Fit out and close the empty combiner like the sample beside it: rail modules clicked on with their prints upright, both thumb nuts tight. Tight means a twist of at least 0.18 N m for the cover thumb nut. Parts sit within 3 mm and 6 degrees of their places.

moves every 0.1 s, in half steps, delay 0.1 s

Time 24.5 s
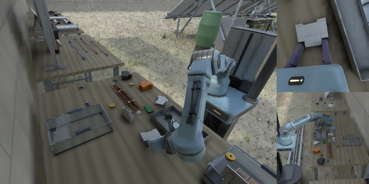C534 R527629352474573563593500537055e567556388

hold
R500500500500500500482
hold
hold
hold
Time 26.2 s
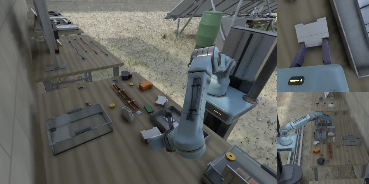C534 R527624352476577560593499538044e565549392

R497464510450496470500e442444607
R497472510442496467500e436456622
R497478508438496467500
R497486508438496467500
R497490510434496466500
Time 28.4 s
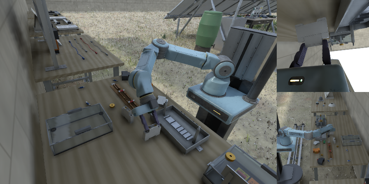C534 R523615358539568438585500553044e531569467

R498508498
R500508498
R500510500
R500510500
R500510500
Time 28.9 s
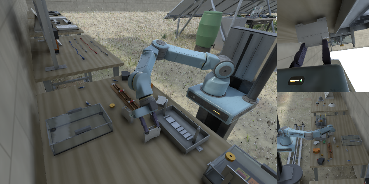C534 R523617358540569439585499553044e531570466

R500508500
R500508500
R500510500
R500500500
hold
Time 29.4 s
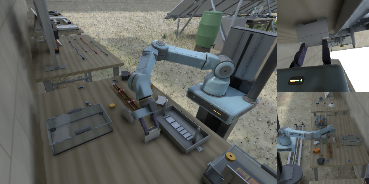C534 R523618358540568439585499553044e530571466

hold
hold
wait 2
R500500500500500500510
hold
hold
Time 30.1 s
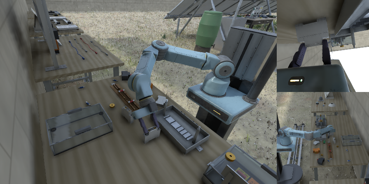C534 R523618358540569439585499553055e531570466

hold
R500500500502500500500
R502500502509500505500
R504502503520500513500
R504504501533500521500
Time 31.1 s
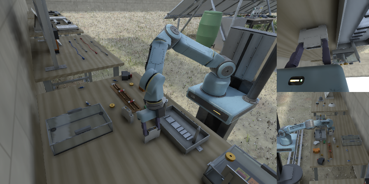C534 R524619358512597481585499553055e541543442

R498504500535500521500
R498502498524500516483
R498500498513500508500
R498500502504500503500
hold
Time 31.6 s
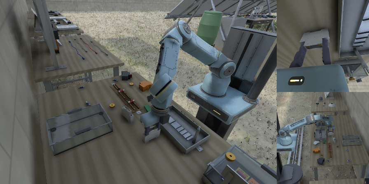C534 R523619358501600500585500553045e546539431

hold
hold
R500500498500500500490
hold
R500500500
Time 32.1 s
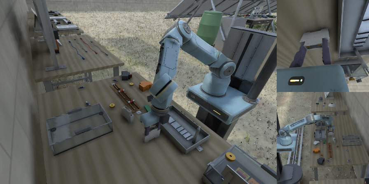C534 R523619358500600500585500553044e546539431

hold
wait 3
R500490500
R502478500
R506462501
R514450502
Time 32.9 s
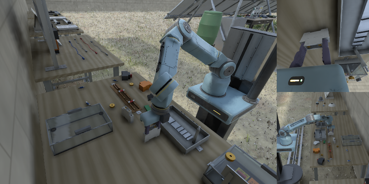C534 R524616358500600500585500553044e548536432

R540442504
R568442506
R590464507e530452518
R602486509500498500500e526462516
R604504509
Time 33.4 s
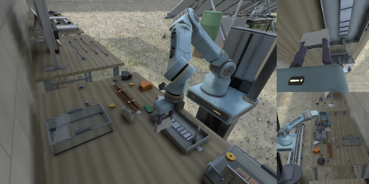C534 R543604360500600500585500553044e556524436

R594510508
R580518506
R562524505498500500500
R536528503
R516528502
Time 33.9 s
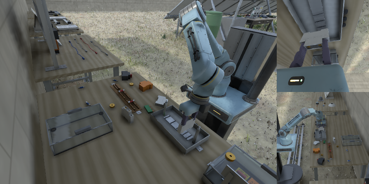C534 R561608361500600499585501553044e560520435

R504518501
hold
hold
hold
hold
hold
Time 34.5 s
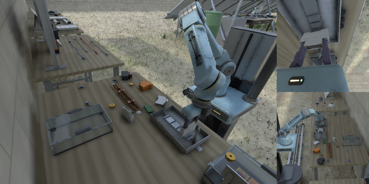C534 R562611362500600499585501553044e559521434

hold
R500502500
R502506500
R504510499502502498500
R504512499
R502512498
R502510500
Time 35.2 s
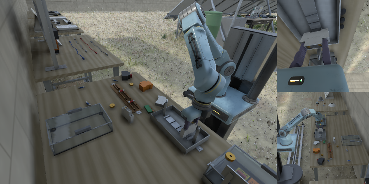C534 R563614361501600500585500553044e559522433

R502510500e490510499
R502510500e490512497
R500512500500500498500e495508495
R500512500e497506493
R500512500e497506495
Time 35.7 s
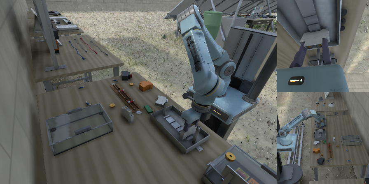C534 R563617361501600500585499553044e557524432

Re496508497
hold
hold
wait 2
R500514500502502498500
R502518500
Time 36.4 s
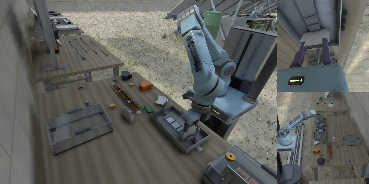C534 R563617361500600500585500553044e557524432

R502522500503500496500
R502524500503500494500
R502528500503502492500
R502528500
hold
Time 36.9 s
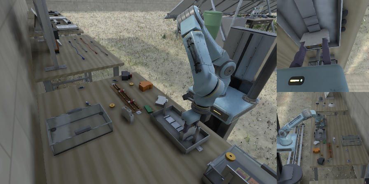C534 R563618361500600500585500553044e557524431

hold
R502520500
R500512500503500496500
R500506500500500498500
R500498500
R500496500500502500500
hold
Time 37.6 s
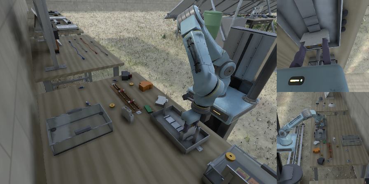C534 R563618361500600500585500553044e557524432

hold
hold
hold
R500500500500500500500
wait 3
R500500500500500500510
R500500500500500500509
hold
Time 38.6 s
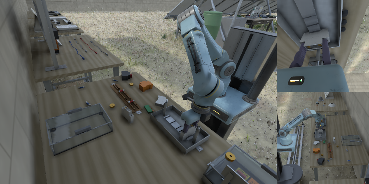C534 R563618361501600500585500553051e557524432

hold
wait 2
R502492502
R504482503
R504468503500502500500
R500458500500502500503
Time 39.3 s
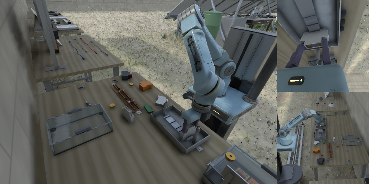C534 R564615362501600500585499552054e559522433

R488460502497508504500
R471470506493516505500
R444484512489532506500
R420498521489546506500
R408504523492554503500e485506530
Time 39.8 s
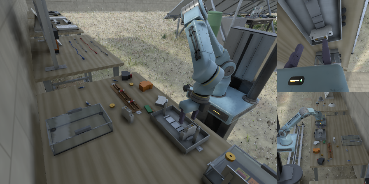C534 R555607364496600495593506536057e561517439

R407504525494556501500e480514525
R407506525496556499500
R407504525496556497500
R405504527496554497500
R407504527496554497500
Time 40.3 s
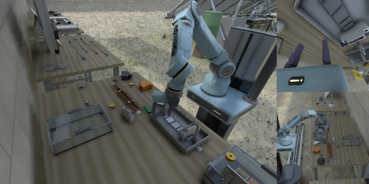C534 R530608370493599493599506485057e556522444

R409504525498556498500
R410506523498554498500
R414504522498550498500
R420504525499548496500e474534496
R432504520503542492500e473538492
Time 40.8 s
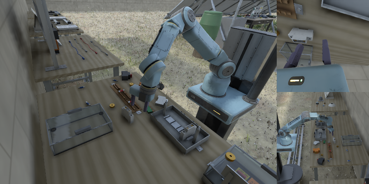C534 R505609377492600495579503439057e550529443

R445504518506534489500e476538482
R460502512505524491500
R475502508505516493500
R487500504
hold
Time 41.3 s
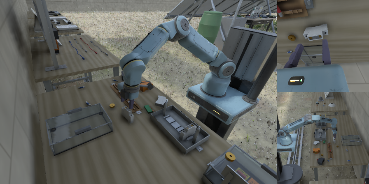C534 R494610380500600500562500421057e546536440

R500500500500500500500
hold
hold
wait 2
R504516499
R508532497
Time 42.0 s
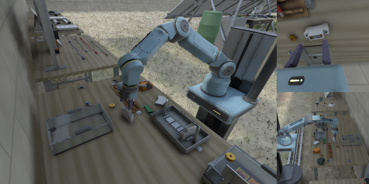C534 R494610380500600500561500421057e546536439

R507538497
R502528498
R502520500
R500516502
hold
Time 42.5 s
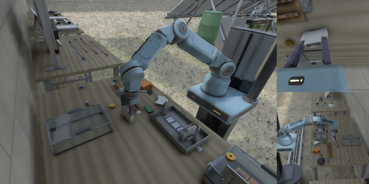C534 R495618380500600500562500421057e544539439

hold
R500500500500500500481
hold
hold
hold
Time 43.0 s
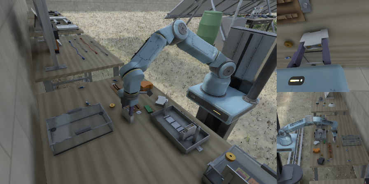C534 R495619380500600500561500421045e544539439

hold
hold
R500500500500500500490
hold
hold
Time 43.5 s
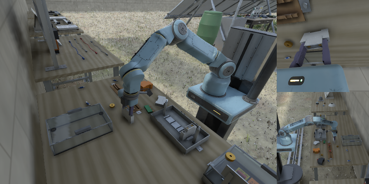C534 R495619380500600500561500421044e544539439

hold
hold
R500490500
R502478498
R515468496500492500500
R529466494500480500500
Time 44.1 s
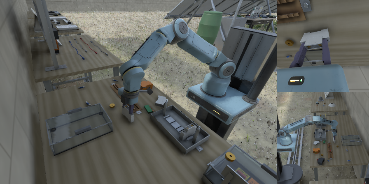C534 R496615380500600500563500422044e545537439

R556470490500462500500
R579478485500448500500e522462517
R592482481502442500500e524462516
R592482481500442500500
R590482481500440498500
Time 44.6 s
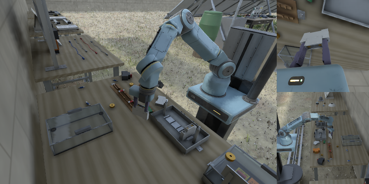C534 R516609376500600500591500459044e552526443

R589484483500440498500
R589484483500442500500
R589482483500442500500
R591482483500440500500e520478501
R587484482500442500500
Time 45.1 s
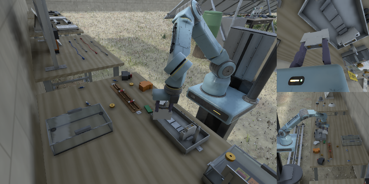C534 R543604371500600500598500519044e559518444

R585490484500444500500
R581498484500448500500
R561522487500462498500
R535542493500478498500
R515548496500490500500
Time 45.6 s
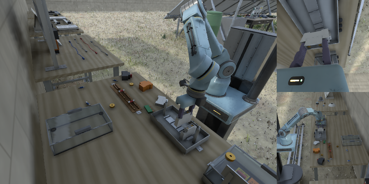C534 R558608368500600500586499551044e561517440

R504538499e483522489
R500522500500500500500e486516496
hold
hold
hold
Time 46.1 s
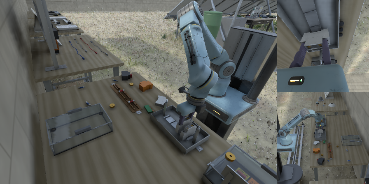C534 R559613368500600501585500552044e558520439

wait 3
R500500498
R503504494
R505506493
R505508493500498498500
R503508494
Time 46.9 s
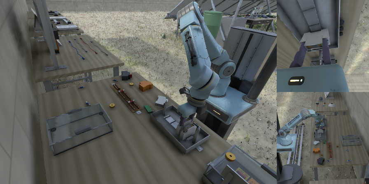C534 R560614367501600501585499553044e558521437

R503510494
R503510496
R500510498
R500512500498500500500
R500510500
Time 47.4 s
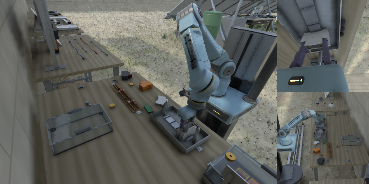C534 R560617366500600500585500553044e557523436

hold
R500508498
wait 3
R500512500500500498500
R502516500501500496500
R502520500
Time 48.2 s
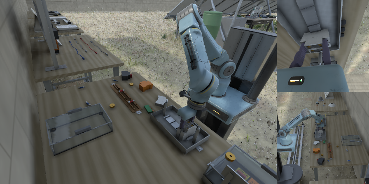C534 R560617366500600500585500553044e557523435

R502520500503500496500
R502524500503500494500
R502528500503500492500
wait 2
R502522500503500494500
R502514500503500496500
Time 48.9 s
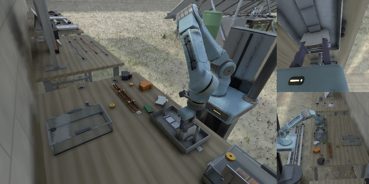C534 R560617366500600500585500553044e557523435

R502506498500500498500
R500500498500500500500
R500498498
hold
hold
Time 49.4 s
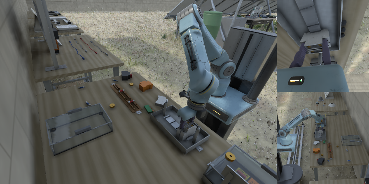C534 R560617366500600501585500553044e557523435

hold
hold
R500498500500500500510
R500498500500500500509
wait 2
R500500500
